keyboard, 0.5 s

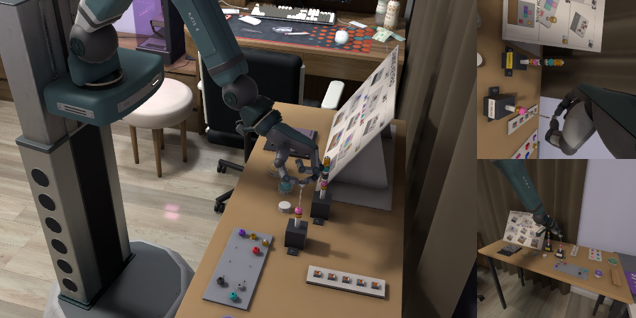R 141 658 824, 11 71 -69, 99 0 15, 3, tips 17 33 106, 18 58 108, 7 43 68. Camera 828, 1 58 81, 100 -1 0

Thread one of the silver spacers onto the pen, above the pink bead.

> f7 x3
